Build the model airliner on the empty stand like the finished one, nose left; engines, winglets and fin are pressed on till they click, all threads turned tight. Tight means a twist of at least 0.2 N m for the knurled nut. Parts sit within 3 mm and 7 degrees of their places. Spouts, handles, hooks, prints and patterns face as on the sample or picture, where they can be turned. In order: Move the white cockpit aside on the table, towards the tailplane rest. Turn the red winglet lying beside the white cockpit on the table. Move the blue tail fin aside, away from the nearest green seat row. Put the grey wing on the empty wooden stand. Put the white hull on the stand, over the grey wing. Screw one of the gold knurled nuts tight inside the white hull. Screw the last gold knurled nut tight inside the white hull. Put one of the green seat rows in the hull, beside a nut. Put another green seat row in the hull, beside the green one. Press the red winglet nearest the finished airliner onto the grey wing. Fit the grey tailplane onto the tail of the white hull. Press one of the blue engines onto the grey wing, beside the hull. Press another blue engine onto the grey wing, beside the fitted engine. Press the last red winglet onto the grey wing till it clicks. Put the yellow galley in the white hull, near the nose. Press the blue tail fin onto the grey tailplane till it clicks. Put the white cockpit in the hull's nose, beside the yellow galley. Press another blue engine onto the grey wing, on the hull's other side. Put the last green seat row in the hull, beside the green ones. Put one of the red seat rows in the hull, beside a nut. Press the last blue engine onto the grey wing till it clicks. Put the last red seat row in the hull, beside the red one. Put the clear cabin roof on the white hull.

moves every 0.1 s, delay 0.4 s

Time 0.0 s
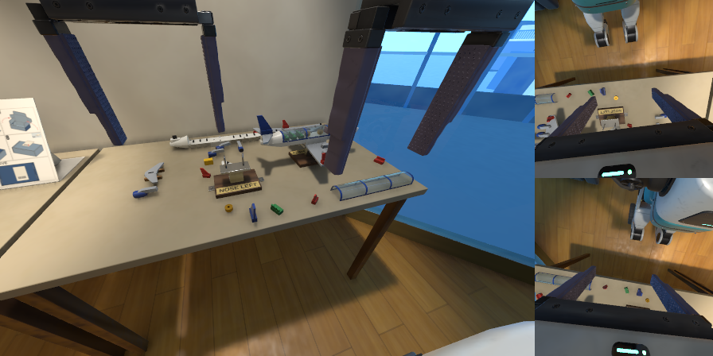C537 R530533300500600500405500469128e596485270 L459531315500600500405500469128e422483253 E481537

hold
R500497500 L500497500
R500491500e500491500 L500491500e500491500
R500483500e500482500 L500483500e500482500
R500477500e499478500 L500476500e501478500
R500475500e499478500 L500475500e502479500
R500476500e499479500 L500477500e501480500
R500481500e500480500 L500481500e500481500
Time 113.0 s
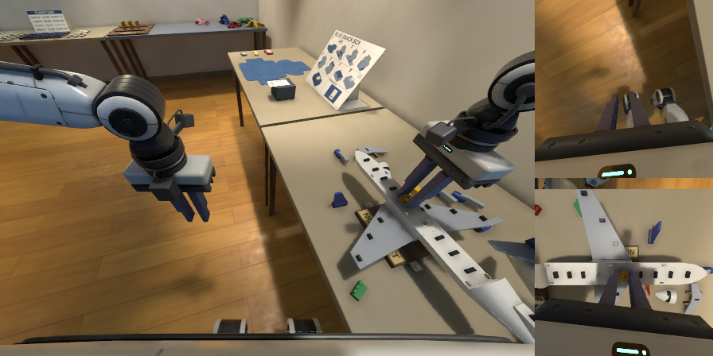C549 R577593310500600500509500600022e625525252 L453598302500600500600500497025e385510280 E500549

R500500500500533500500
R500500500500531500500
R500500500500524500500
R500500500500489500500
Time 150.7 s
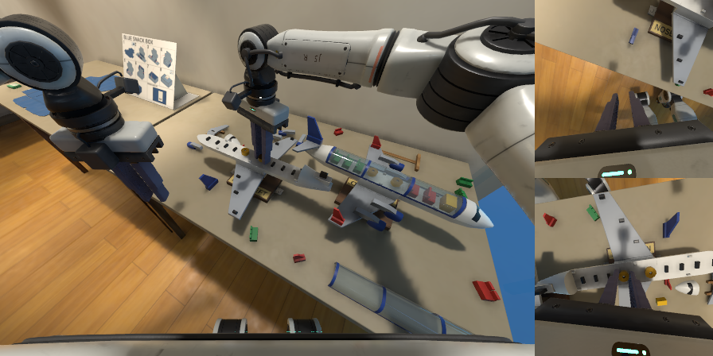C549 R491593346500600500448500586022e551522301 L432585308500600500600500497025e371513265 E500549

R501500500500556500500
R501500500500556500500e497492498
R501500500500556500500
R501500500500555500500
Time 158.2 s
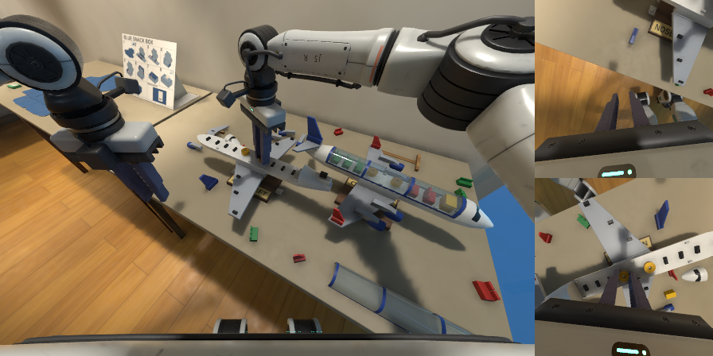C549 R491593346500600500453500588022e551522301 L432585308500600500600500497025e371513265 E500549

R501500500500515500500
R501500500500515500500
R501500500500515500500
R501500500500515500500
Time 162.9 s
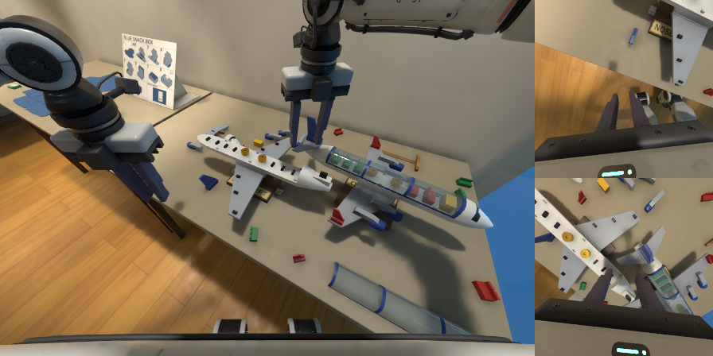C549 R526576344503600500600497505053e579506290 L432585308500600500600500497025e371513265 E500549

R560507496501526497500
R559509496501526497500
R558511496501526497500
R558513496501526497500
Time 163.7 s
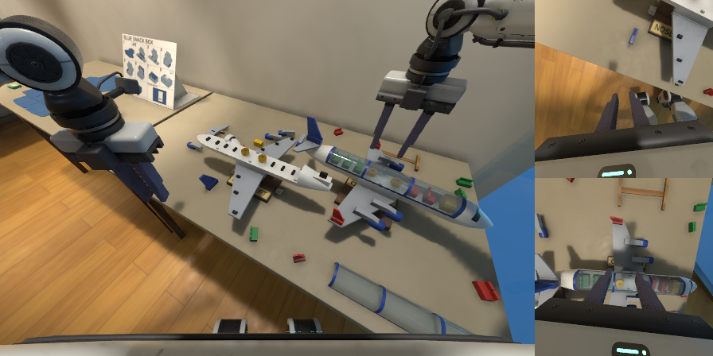C549 R579581339509600497571492430053e607510273 L432585308500600500600500497025e371513265 E500549

R556524496503524497500
R555525497503524496500e511519491
R554525497503524496500
R554525497503523497500
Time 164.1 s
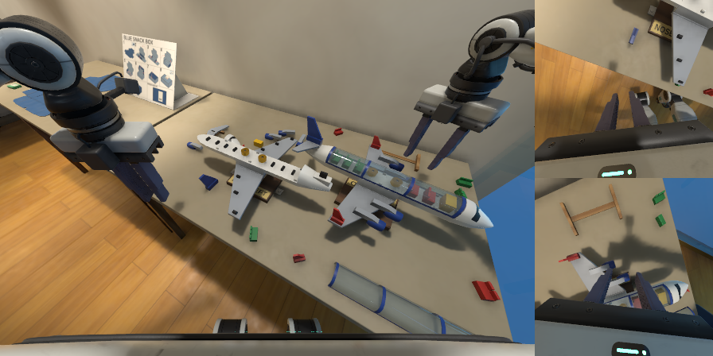C549 R604590337511599496538492408053e616519267 L432585308500600500600500497025e371513265 E500549

R553524497503523497500
R547521497503520497500
R538517498503516497500
R526511499502512498500
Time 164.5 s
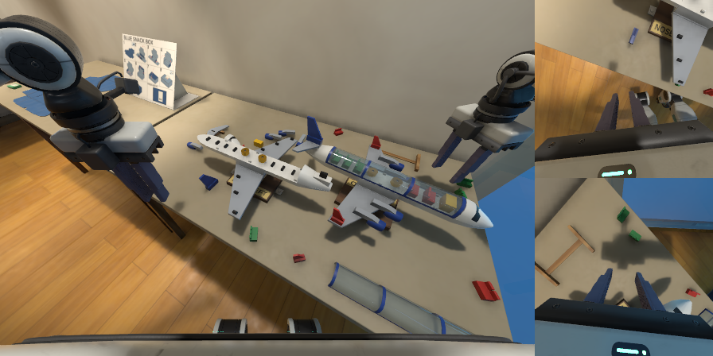C549 R629601336514599495501495400053e619526264 L432585308500600500600500497025e371513265 E500549

R516507500501507498500
R508503500501503499500
hold
hold
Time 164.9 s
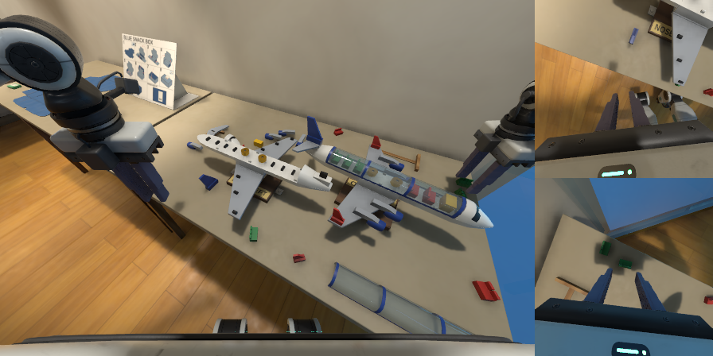C549 R648610334516599495473499404053e619531266 L432585308500600500600500497025e371513265 E500549

hold
R499507497499500500500
R498515495
R498519496
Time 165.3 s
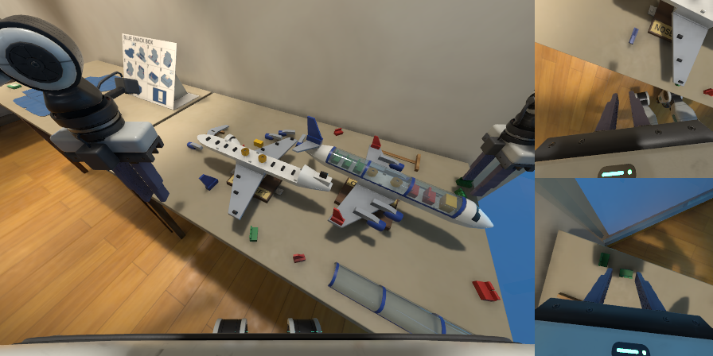C549 R651611334516599495468500405053e619531266 L432585308500600500600500497025e371513265 E500549

R499518497500501500500
R499515499
R500510500
R500505500
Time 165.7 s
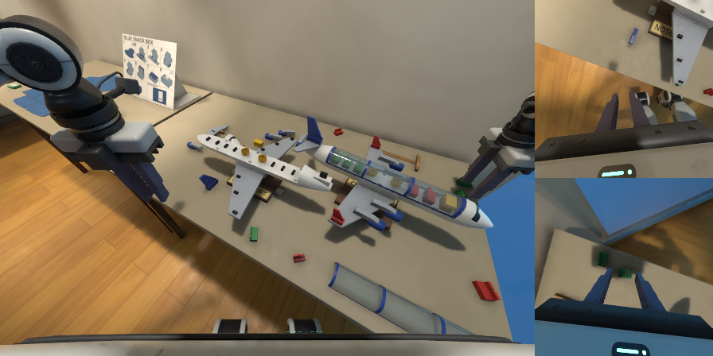C549 R650615333516598494468500405053e619533266 L432585308500600500600500497025e371513265 E500549

hold
R500500500
R500499500500500500476
hold
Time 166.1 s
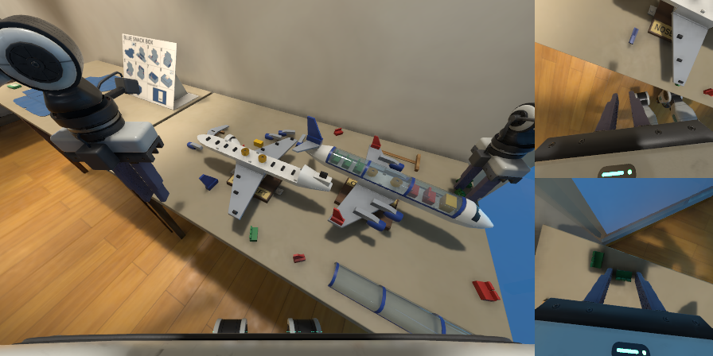C549 R650621332516598494467500406053e619535266 L432585308500600500600500497025e371513265 E500549

R500500500
hold
hold
hold
hold
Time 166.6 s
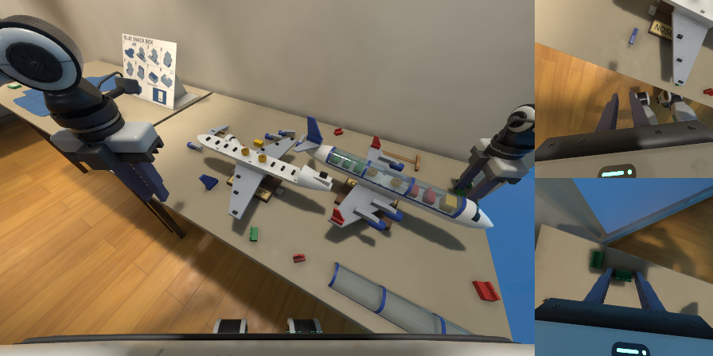C549 R650621332516598494467500406039e619535266 L432585308500600500600500497025e371513265 E500549

hold
R499491500500499500500
R496481501500498500500
R485470501499492501500
R471464502498484503500
R458466502497477504500e502483492
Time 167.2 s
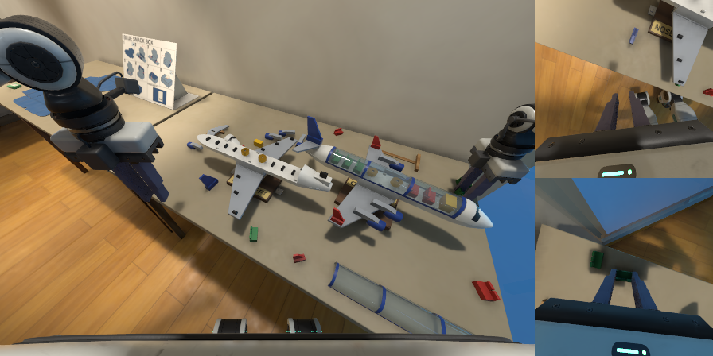C549 R650619332516598494468500405035e619534266 L432585308500600500600500497025e371513265 E500549

R450472502497473504500
R446474503497471504500
R445475503497470505500
R445475503498470505500
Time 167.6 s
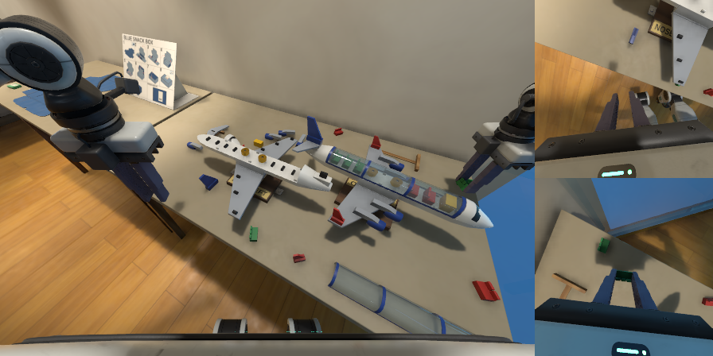C549 R638605333514599496490497401035e621528262 L432585308500600500600500497025e371513265 E500549

R446475503498470505500
R445476503498470505500e491487510
R444478504499469504500e489486511
R443480503500469504500e488488513
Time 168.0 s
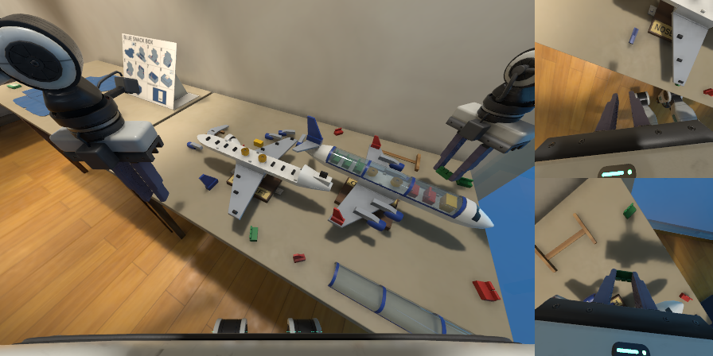C549 R614593335510599498536495407035e620524262 L432585308500600500600500497025e371513265 E500549

R443482503500469504500
R443485504501468504500
R442488503501467504500
R441490503501467504500
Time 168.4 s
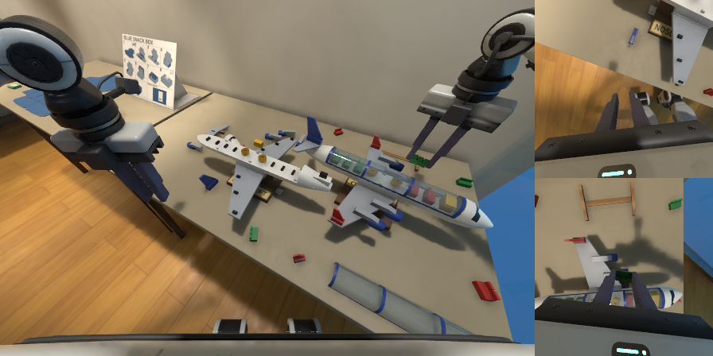C549 R589584336505600500575496434035e615518267 L432585308500600500600500497025e371513265 E500549

R440493503502468503500e477492520
R440496504503468503500e475493520
R440497504503467503500
R440500504503467503500
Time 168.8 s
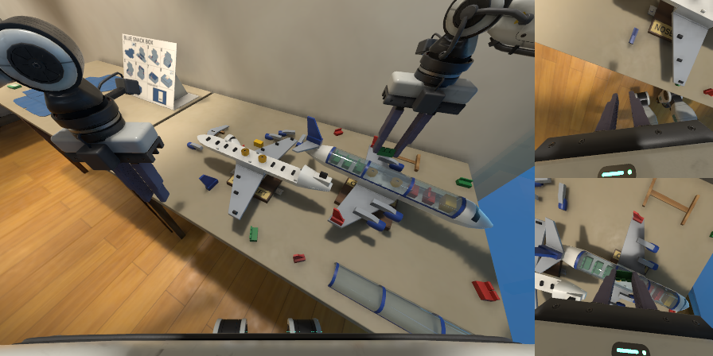C549 R563578338499600502598501479035e607515275 L432586308500600500600500497025e371513265 E500549

R440502503504467503500
R440503503505467503500
R440503504505467502500
R441503504506467502500e463502517
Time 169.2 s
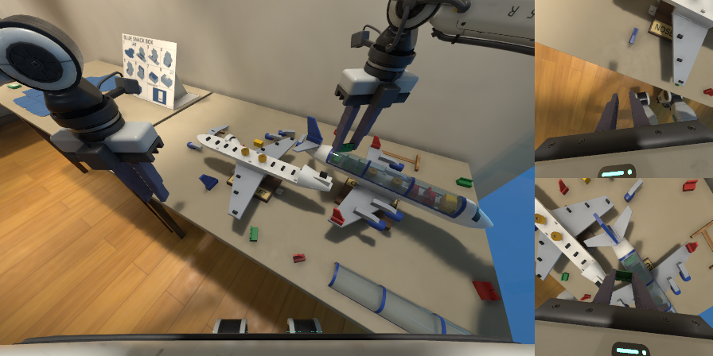C549 R536577340494600504596505529035e595513285 L432585308500600500600500497025e371513265 E500549

R444505503506469502500e464502514
R461515502504478501500
R479526501503488501500
R492525501
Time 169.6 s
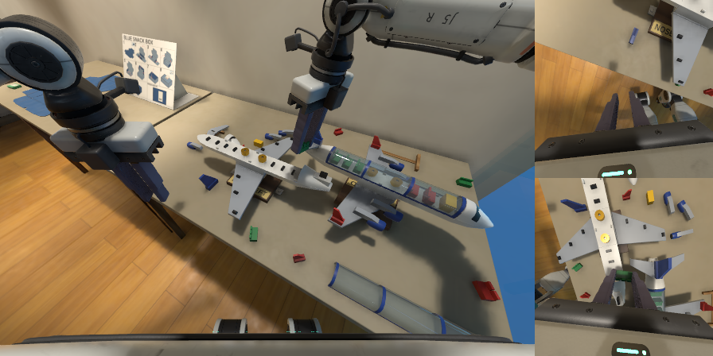C549 R510578341488599507568503573035e579514294 L432585308500600500600500497025e371513265 E500549

R499517500
R501508500500500500500
hold
hold
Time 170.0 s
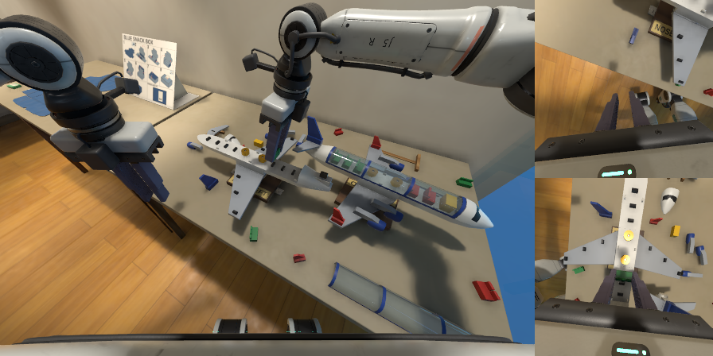C549 R497587342485599508550500586035e572519297 L432585308500600500600500497025e371513265 E500549

R500500500
R500501500
R501505500
R501508499
R501510499
R500509500
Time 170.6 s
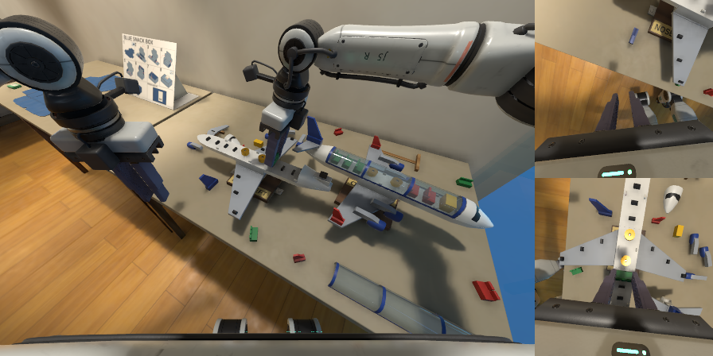C549 R498589342485599508550500587035e572520298 L432585308500600500600500497025e371513265 E500549

R500505500
R500502500
R500502500500500500500
hold
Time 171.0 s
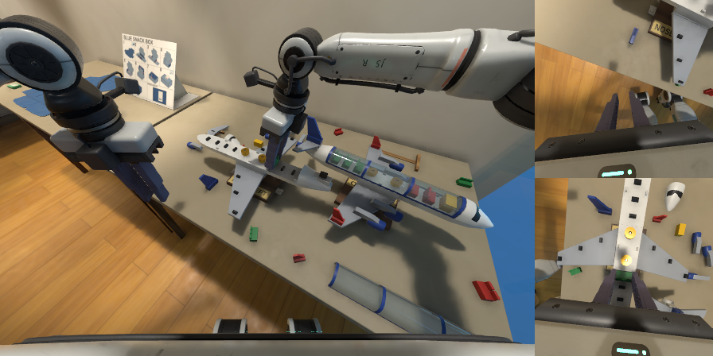C549 R498593342485599508550500586035e573522298 L432585308500600500600500497025e371513265 E500549

R500500500
hold
hold
hold
R500500500500500500510
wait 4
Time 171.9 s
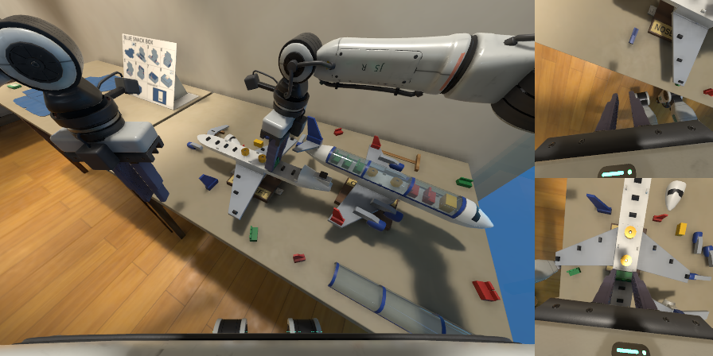C549 R498593342485599509550500586035e573522298 L432585308500600500600500497025e371513265 E500549

hold
R501491500 L506500499500495501528
R503481498 L514500498500488501500
R514472489 L524499497500480502500
R527468479499500498500 L532499497501473503500
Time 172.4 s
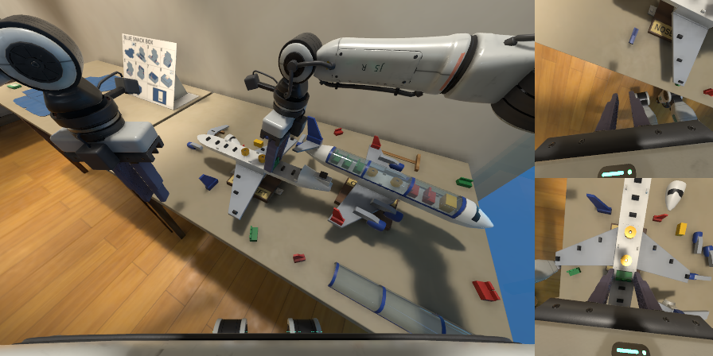C549 R498593342485599509550500586045e573522298 L432585308500600500600500497025e371513265 E500549

R539473471498500497500 L538498496502468504500e535476524
R546482466497500497500 L540499495502466504500e540474523
R549489463497500496500 L541499495502465503500e543477521
R550493462497500496500 L541499495503465503500e545479518
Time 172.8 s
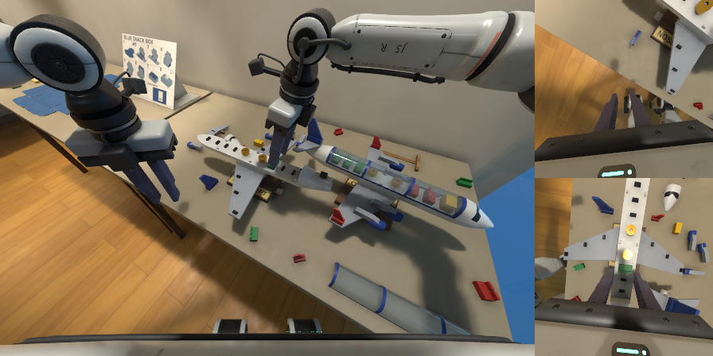C549 R504582337486599509550499586045e579516294 L442585307497600500596503526050e378508272 E500549

R550497462497500496500 L540499496503465503500e547481515
R550502462497500496500 L540501496504465503500e549483512
R550507462497500496500 L540509496505465503500e552488511
R548511463497500496500 L539518495505466503500e553494511
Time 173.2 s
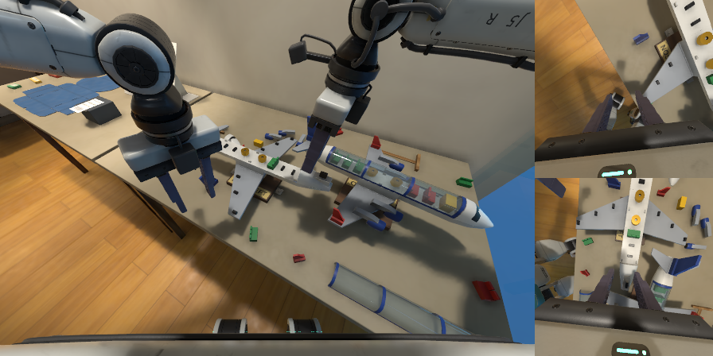C549 R525575321491599506550500586045e598513283 L460585304490600501570506571053e398497281 E500549

R543511467497500496500 L532532496504473502500e548504513
R536510472497500496500 L522544498503481501500e539513514
R525507481 L511544499502489500500e527517513
R515504488498500498500 L504537500501496500500e515516511
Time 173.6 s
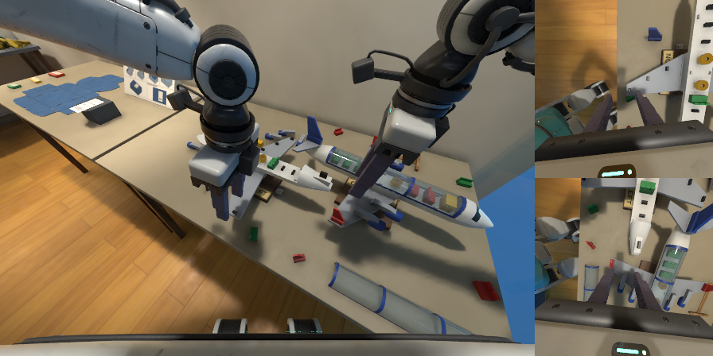C549 R546578305496600503550499586045e615518267 L478588302484599501523503597053e421491286 E500549

R507502494 L501526500e508512507
L500517500
L499508500
hold
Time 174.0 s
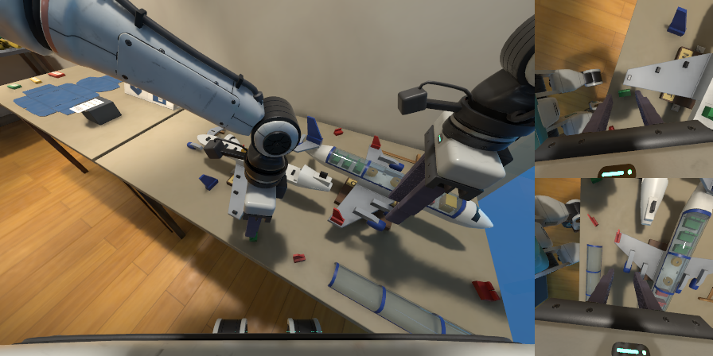C549 R558581295499600501550500586045e622522257 L484607301482598501504500600053e435498292 E500549

hold
hold
hold
L500506500
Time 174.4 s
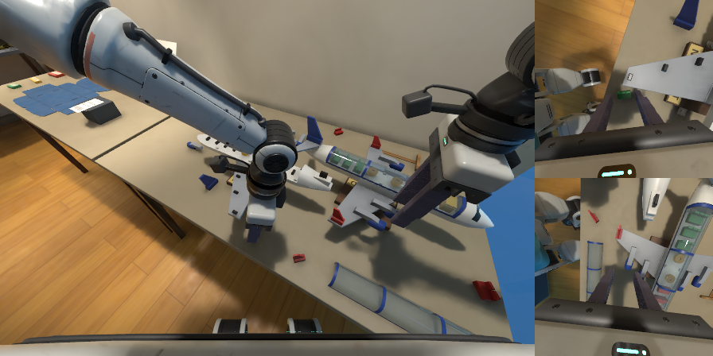C549 R559581295500600500550500586045e622522256 L484611301482598501505500600053e436500293 E500549

L500514500
L500518501
L500517500
L500513500
L500510500
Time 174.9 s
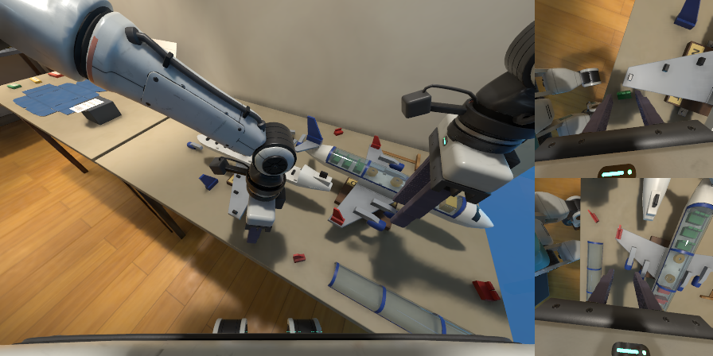C549 R559581295500600500550500586045e622522256 L484614301483598501505500600053e437502294 E500549

L500505500
Le502497499
hold
L500500500500500500477
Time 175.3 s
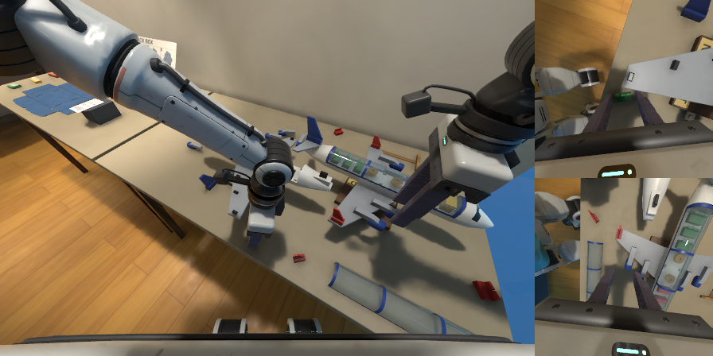C549 R558581295500600500550500586045e622522256 L484620302482598501505500600053e439505296 E500549

hold
hold
hold
hold
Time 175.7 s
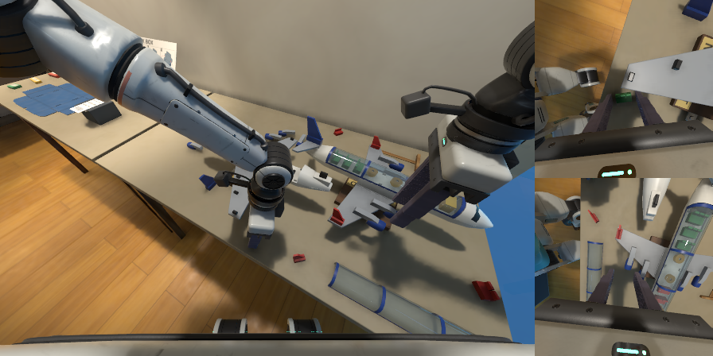C549 R558581295500600500550500586045e622523256 L484621301483598501505500600053e439505296 E500549

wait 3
L500489500
L500477500
L501461502501496499500
L502449504501491499500e485474485
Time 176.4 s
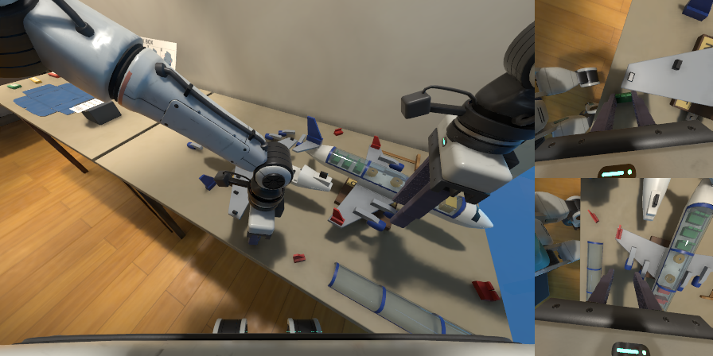C549 R558581295500600500550500586045e622523256 L484621301483598501505500600035e439505296 E500549

L505450510502479498500e489475484
L509459515503467496500e494481487
L511470518503462496500e499487490
L511478519503462496500e503491493
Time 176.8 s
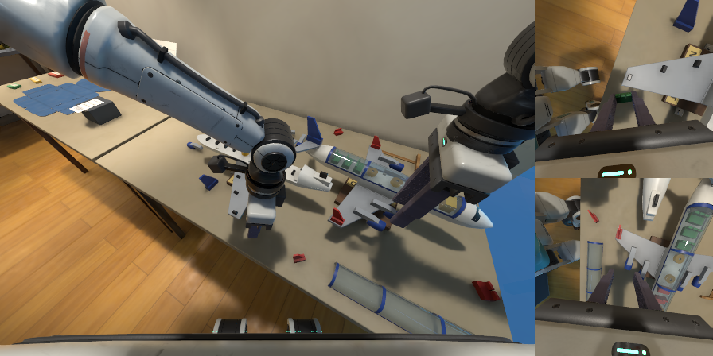C549 R559581295500600500550500586045e622523256 L485605302484599501498499600036e434497291 E500549

L511483519502462496500e501497497
L511485518502462496500e498503502
L510488518501461496500e496508507
L510490519500461496500e499507506
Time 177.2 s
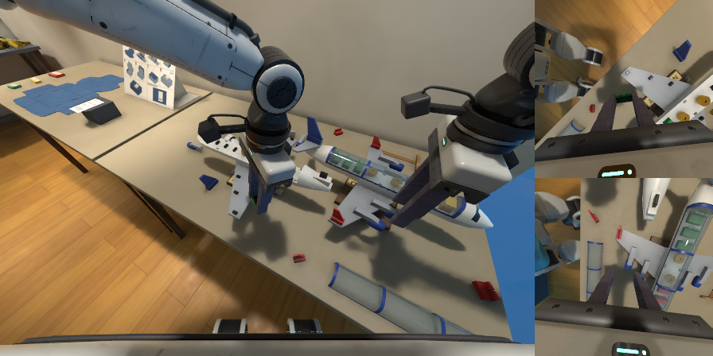C549 R558581295500600500550500586045e622523256 L489590310490599498446496584036e433490286 E500549

L511493519500462497500e500510507
L511495518499462497500e502510506
L511496518498461497500e502511507
L511498518498461497500e504511508
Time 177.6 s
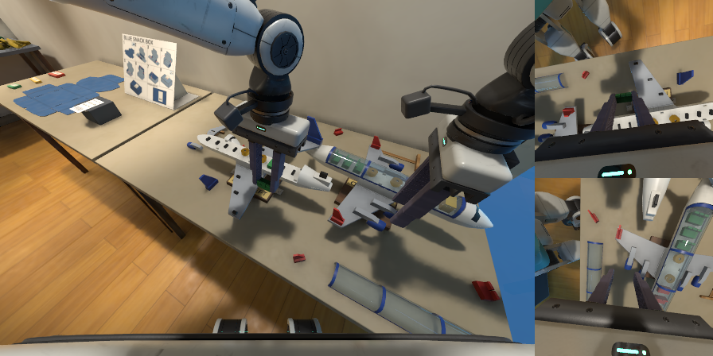C549 R558581295500600500550500586045e622523256 L494584318498600496408500539036e432493288 E500549

L510500519497461498500e504513508
L510501519496461498500e505513508
L511502518496462498500e504515508
L511503517496463498500
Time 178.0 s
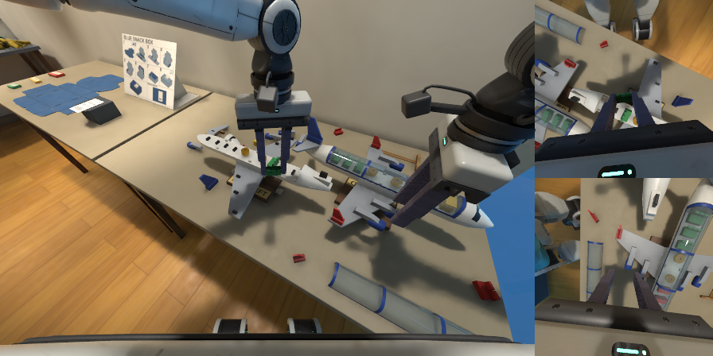C549 R559581295500600500550500586045e622522256 L499582326505600494402504481036e433497292 E500549

L509505516495467498500
L507508513496473498500e503515508
L504512507498485499500e499514507
L501514503
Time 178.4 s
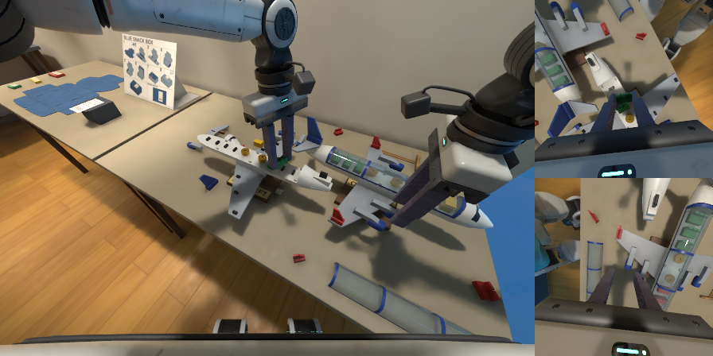C549 R559581295500600500550500586045e622523256 L504583334512599492429503429036e436504295 E500549

L500509501
hold
hold
L499505499
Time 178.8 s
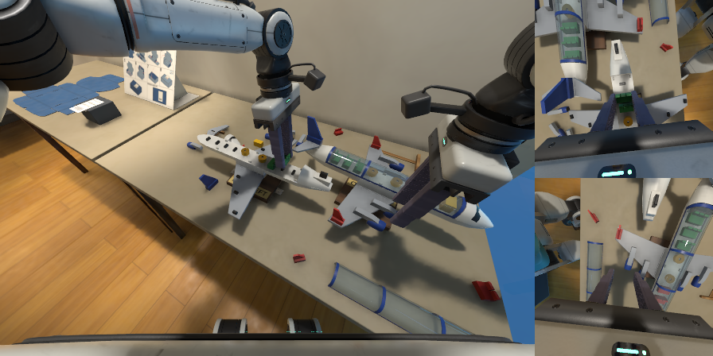C549 R558581295500600500550500586045e622523256 L506588338515598491450500414036e437509298 E500549

L499509499
L499511499
L500509500
L500505500
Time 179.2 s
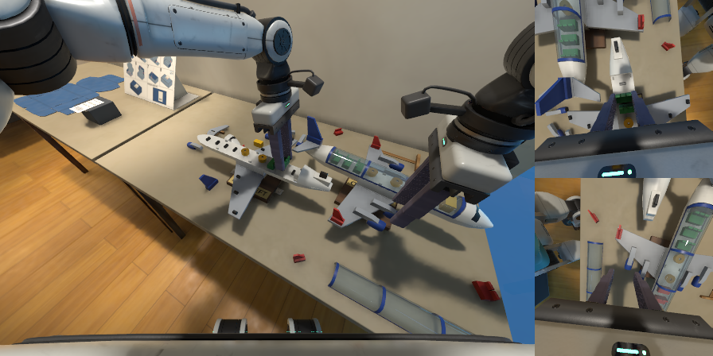C549 R558581295500600500550500586045e622523256 L505589338515598492449501414036e437510298 E500549

L500502500
hold
hold
L500500500
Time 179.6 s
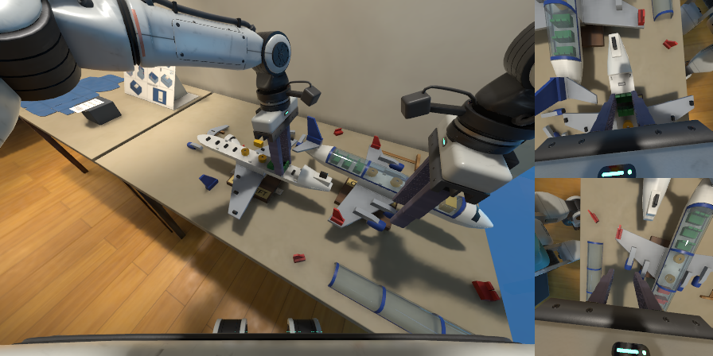C549 R558581295500600500550500586045e622523256 L505593337515598491449500414036e436511299 E500549

hold
hold
hold
L500500500500500500510
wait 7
R508497507 L500492499
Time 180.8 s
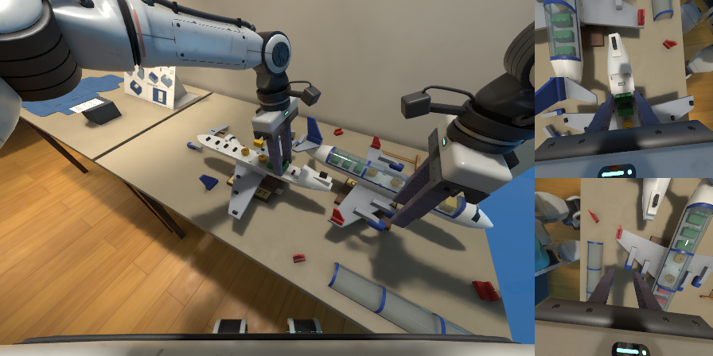C549 R558581295500600500550500586045e622523256 L505593337515598491449500414046e436511299 E500549

R516493515 L501482497501504500500
R523489523 L502476489503515500500
R527487527 L503476480504527500485
R522490522 L504483474505533500500e496487494
R514494514 L505492473506536500500e496489495
R507497507 L505497472506537500500e496494497
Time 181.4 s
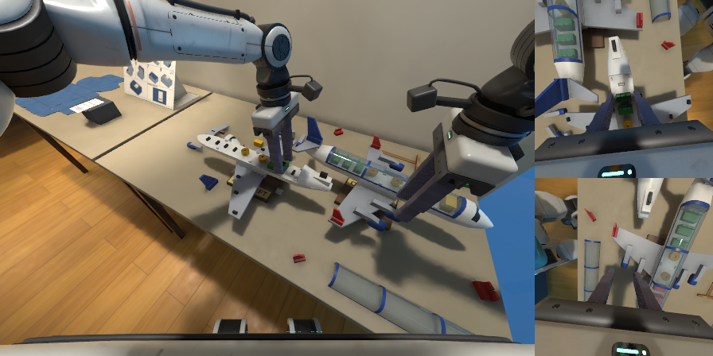C549 R563579299500600500550500586045e623523255 L506588336515599492444502417046e435508297 E500549

L504500472505537500500e497497499
L505502472504536500500e498498499
L505503473504536500500
L504505473504537501500
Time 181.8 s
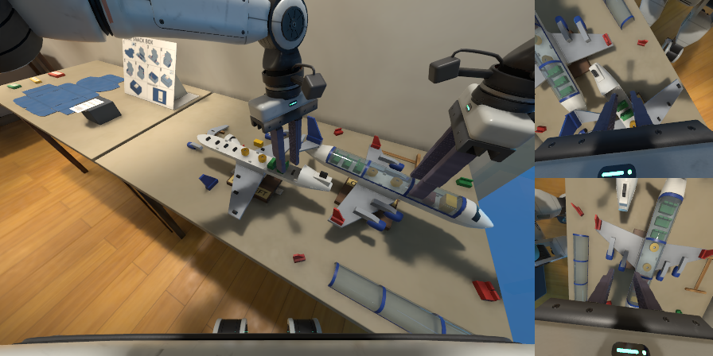C549 R572575308500600499550501586045e623523255 L507581325511599494411507456031e433504295 E500549

L505508472504537501500
L505511472503537501500e506503502
L505513472503537501500
R500500500 L505514472503537501500
